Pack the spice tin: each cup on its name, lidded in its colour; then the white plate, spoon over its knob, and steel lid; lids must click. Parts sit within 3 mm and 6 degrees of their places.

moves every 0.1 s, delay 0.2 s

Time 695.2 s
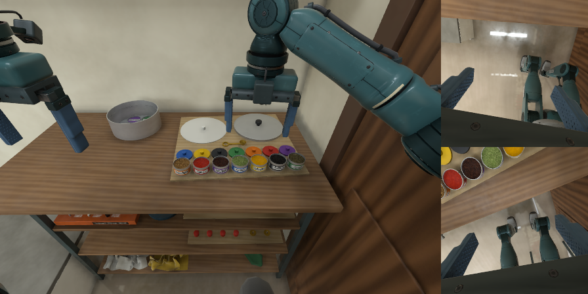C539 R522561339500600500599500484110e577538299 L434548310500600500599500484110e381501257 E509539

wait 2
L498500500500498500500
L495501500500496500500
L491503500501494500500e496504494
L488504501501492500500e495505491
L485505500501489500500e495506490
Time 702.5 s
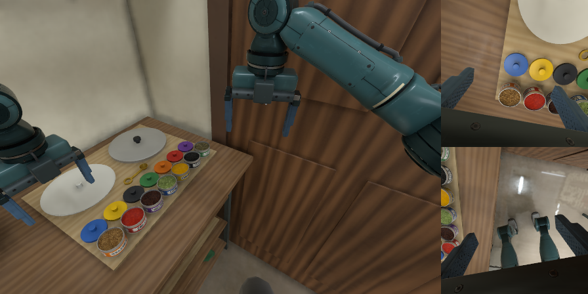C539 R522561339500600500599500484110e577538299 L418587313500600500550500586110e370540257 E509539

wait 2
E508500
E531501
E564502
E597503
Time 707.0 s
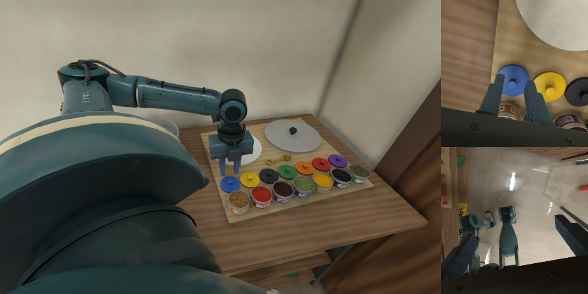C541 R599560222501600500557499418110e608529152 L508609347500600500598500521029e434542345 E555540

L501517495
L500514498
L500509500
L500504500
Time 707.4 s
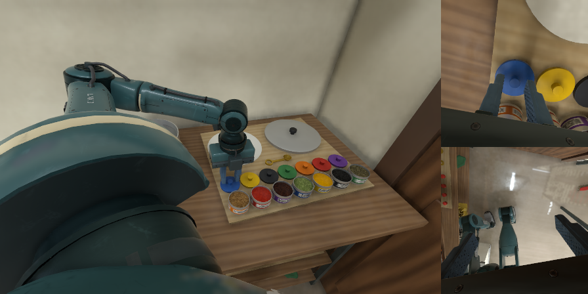C541 R599560222501600500557499418110e608529152 L509615344500600500598500521029e436543346 E555540

L500502500
hold
hold
L500501500500500500470
hold
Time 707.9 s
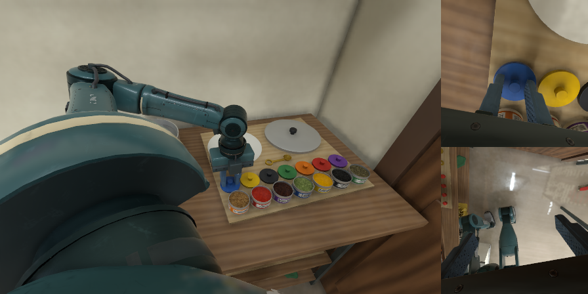C541 R599561222501600500557499418110e608529152 L509616344500600500598500521029e436544346 E555540

L499501500
hold
hold
hold
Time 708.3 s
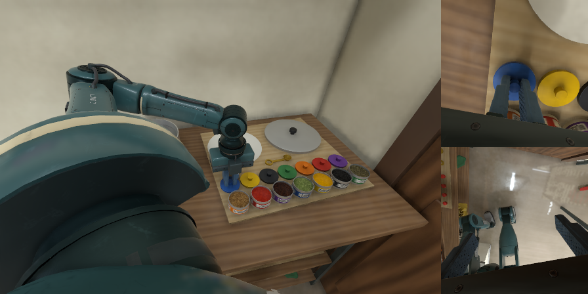C541 R599561222501600500557499418110e608529152 L509616344501600500598499521014e436544346 E555540

L499496500
L499487501
L506479501
L515475500
L527477499
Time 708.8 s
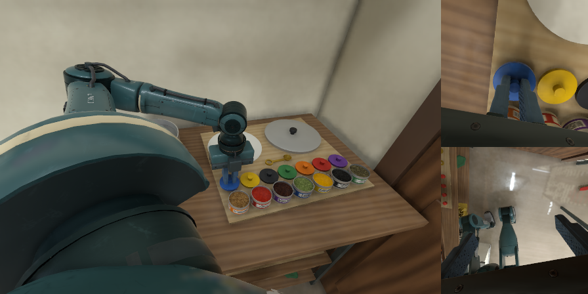C541 R599560222501600500557499418110e608529152 L510610344500600500598500521014e435543346 E555540

L537480499
L544483499
L546485499
L547488499e548507511
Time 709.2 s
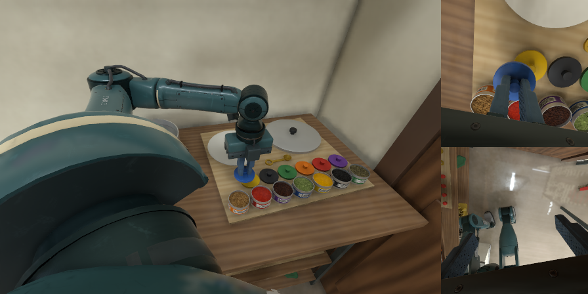C541 R599560222501600500557499418110e608529152 L526602344500600500598500521014e449548351 E555540

L547492499501500500500
L546495499
L543499499
L537502499
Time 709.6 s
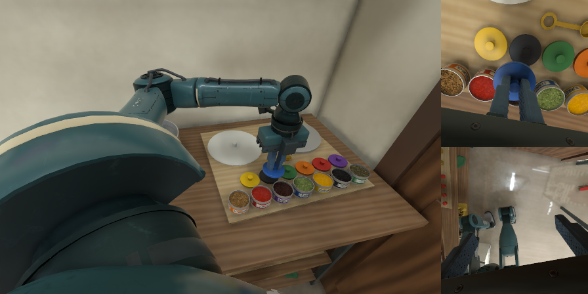C541 R599560222501600500557499418110e608529152 L545599343499600500598501521014e470551354 E555540

L531505499
L523507500
L515509500
L508507499
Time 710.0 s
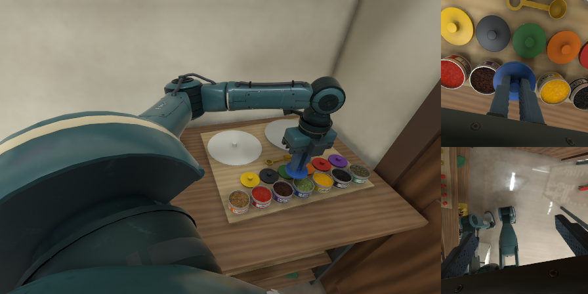C541 R599560222501600500557499418110e608529152 L557600343499600500598501521014e483553354 E555540

L503503500
L501501500
hold
hold
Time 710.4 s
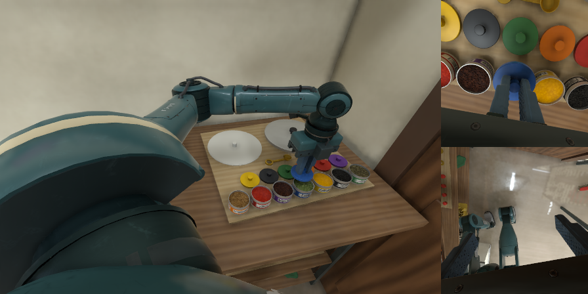C541 R599560222501600500557499418110e608529152 L559602343500600500598500521014e485554353 E555540

L502503491
L503506483
L503508486
L501508494
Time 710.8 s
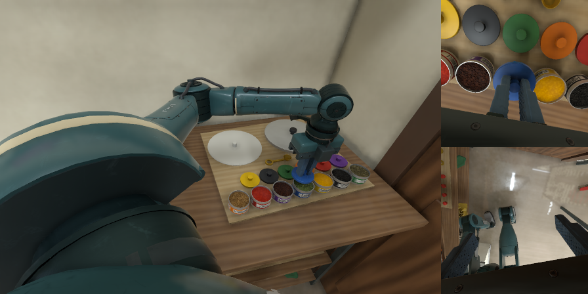C541 R599560222501600500557499418110e608529152 L560604340500600500598500521014e486555353 E555540

L500508499
L500507500
L500507500
L500507500
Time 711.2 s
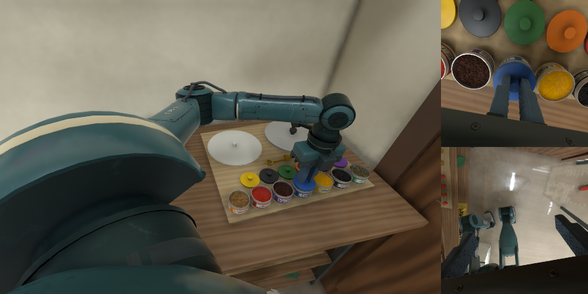C541 R599560222501600500557499418110e608529152 L560607338500600500598500521014e487557352 E555540

L500508500
L500510500
hold
hold
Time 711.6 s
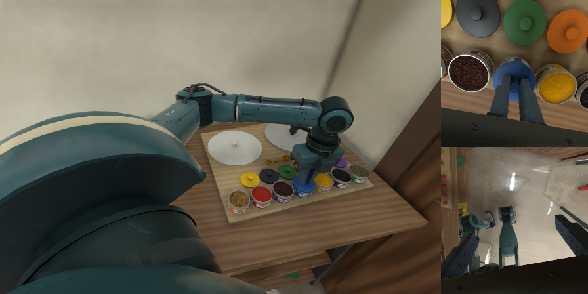C541 R599560222501600500557500418110e609529152 L560608338500600500598500521014e487557353 E555540

L499499500
L499487500
L499472500e500485503
L496462501
L479467508
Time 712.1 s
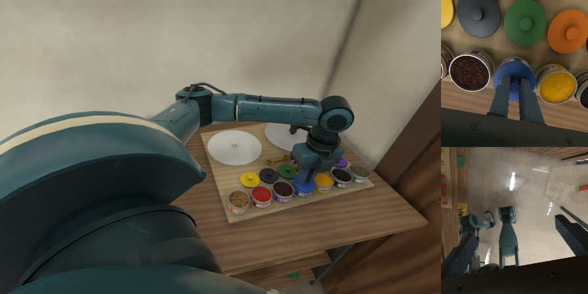C541 R599560222501600500557499418110e608529152 L560605338500600500598500521014e487555353 E555540

L461477515
L450485518500501500500
L448489519
L448491519499501501500
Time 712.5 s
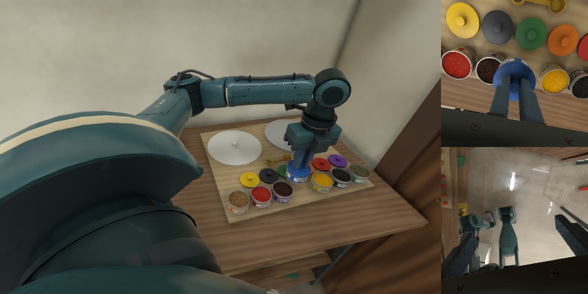C541 R599560222501600500557499418110e608529152 L549593342500600500598500521014e473549355 E555540

L448492519
L447492519
L447493518
L448494518500501501500
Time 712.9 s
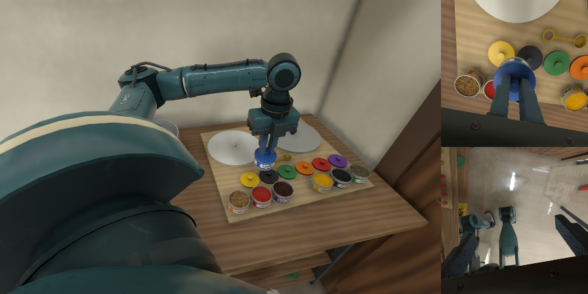C541 R599560222501600500557500418110e608529152 L524588351500600500598500520014e449545351 E555540

L448494519
L448494519
L447495519500501500500
L447496519
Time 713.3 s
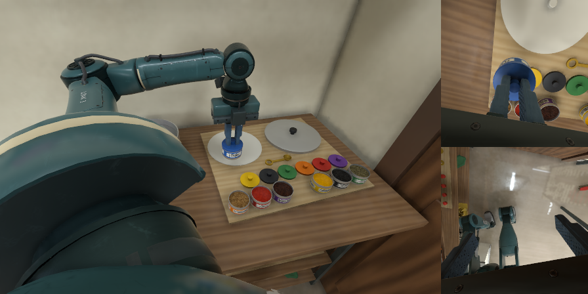C541 R599560222501600500557500418110e608529152 L501586359500600500598500519014e429538342 E555540

L447496519e468491470
L448496519e474493472
L448496519499500501500e477492473
L447497518499501501500e481493475
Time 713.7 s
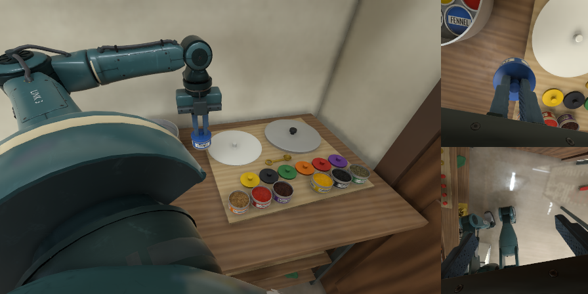C541 R599561222501600500557500418110e608529152 L479584367500600500598500518014e415533329 E555540

L447498518
L448499519
L451500518
L457501515
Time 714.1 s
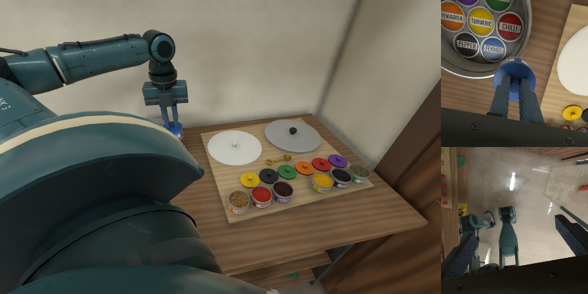C541 R599561222501600500557499418110e608529152 L460583374500600500599500517014e408530319 E555540

L463502513
L471502510
L480503507
L489502504
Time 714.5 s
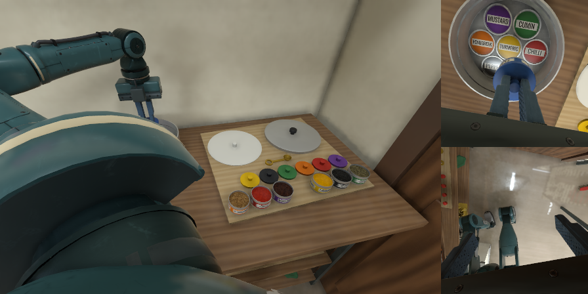C541 R599561222501600500557499418110e608529152 L441584381500600500599500517014e406529315 E555540

hold
hold
hold
L512501491e499503499
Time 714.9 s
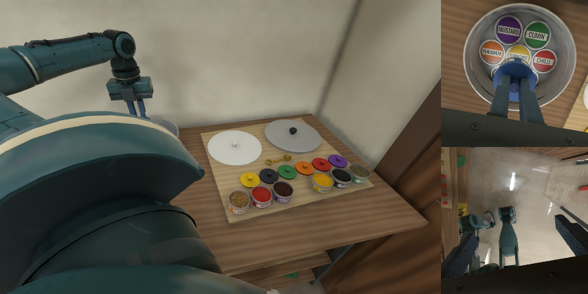C541 R599561222501600500557499418110e608529152 L438585382499600500599501517014e406529315 E555540

L523502481
L528503476
L526505477
L519510484500499499500
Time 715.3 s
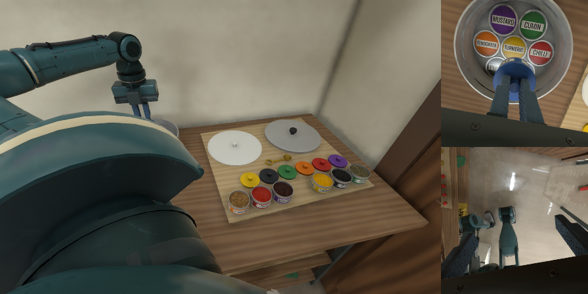C541 R599561222501600500557499418110e608529152 L446586376499600500599501517014e405530313 E555540

L510516491
L504524496
L501530499
L500532500e502505505
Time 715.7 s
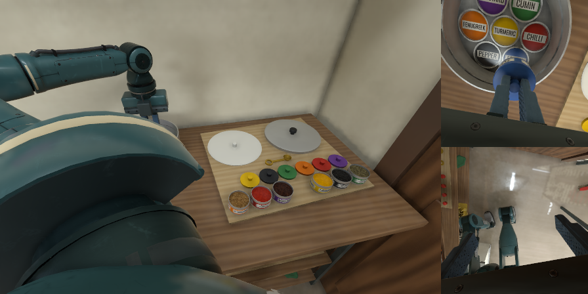C541 R599561222501600500557499418110e608529152 L451594371500600500598500518014e405529313 E555540

L500530500e502505505
L500524500500500500500e503504506
L499517500
L500510500
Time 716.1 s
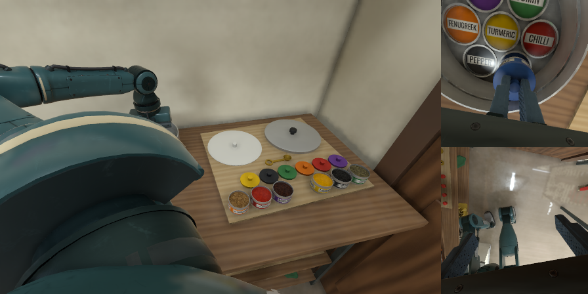C541 R599561222501600500557499418110e608529152 L451605371500600500598500518014e405531315 E555540

L500507500
L500505500
L500504500
hold
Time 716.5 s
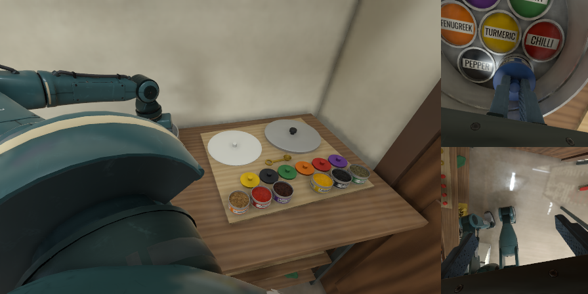C541 R599561222501600500557499418110e608529152 L451609371500600500598500518014e406531316 E555540

hold
hold
L500501500500500500515
hold
hold
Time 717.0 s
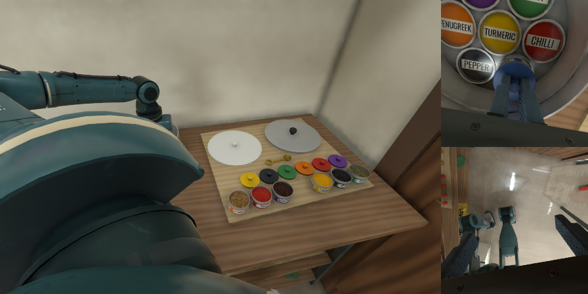C541 R599561222501600500557499418110e608529152 L451609371500600500598500518016e406531316 E555540

hold
L500496500
L500486500
L500474500
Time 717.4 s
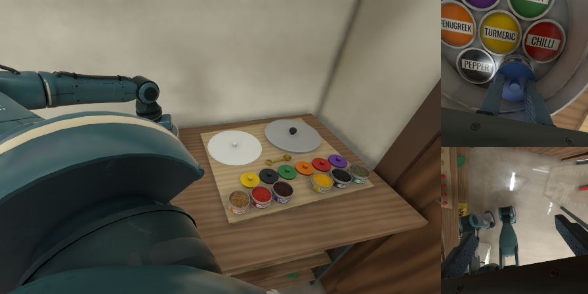C541 R599561222501600500557499418110e608529152 L451609371500600500598500518029e406531315 E555540

L500465500
L512468500
L533480499e509506517
L549492498
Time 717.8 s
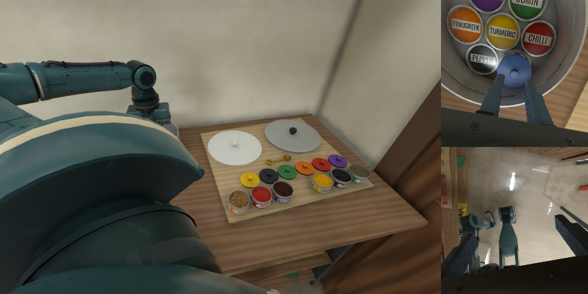C541 R599561222501600500557499418110e608529152 L453596371500600500598500518029e405530314 E555540

L554499499500499500500
L554503498
L555505498
L555506498
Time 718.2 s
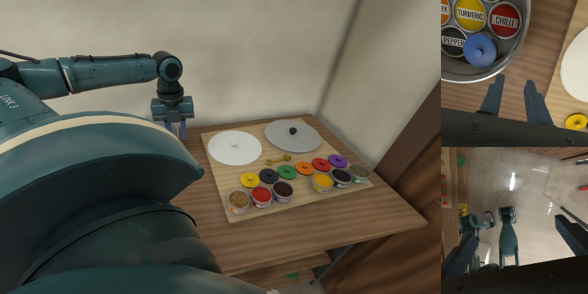C541 R599561222501600500557499418110e608530152 L474595370500600500598500519029e413533327 E555540

L554506498
L554506498500499500500
L554506498
L555507498
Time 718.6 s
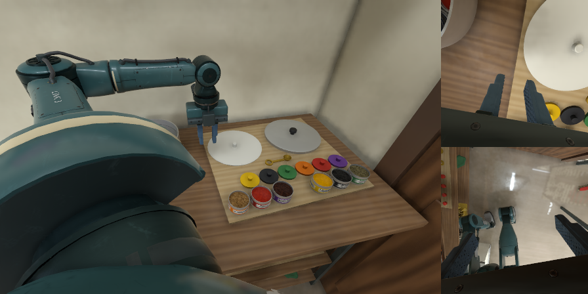C541 R599561222501600500557499418110e608529152 L497597369499600499598501520029e428539341 E555540

L554507498
L554507497
L554508498e547510515
L554508498501499499500
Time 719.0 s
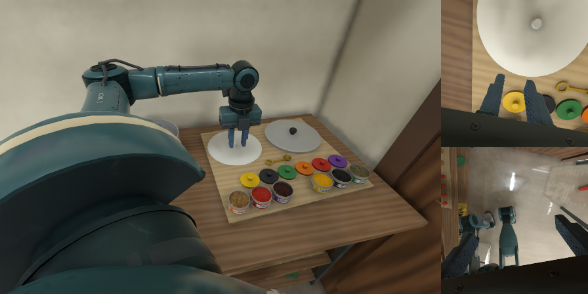C541 R599561222501600500557499418110e608529152 L520600368499600499598501520029e448545351 E555540

L554508498
L553508497
L554508498
L555509498
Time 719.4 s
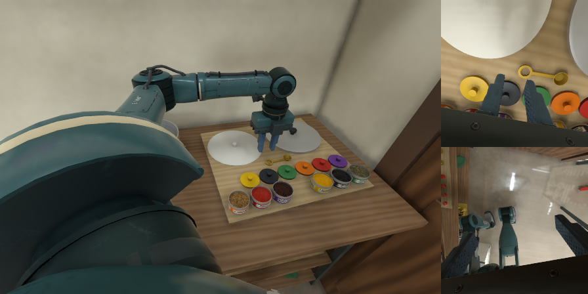C541 R599561222501600500557499418110e608529152 L543604367500600499598501521029e470549355 E555540

L554509498501500500500
L552509498
L550509498
L544508499
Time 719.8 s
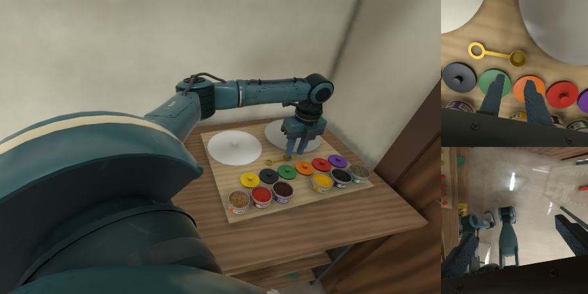C541 R599561222501600500557499418110e608529152 L569608366499600499598501521029e493553352 E555540

L537507499e540498483
L529507500
L522505500
L514504500
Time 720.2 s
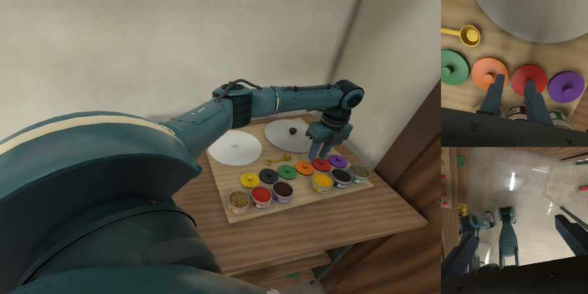C541 R599561222501600500557499418110e608530152 L582611365499600499598501521029e511553344 E555540

hold
hold
hold
L500507500
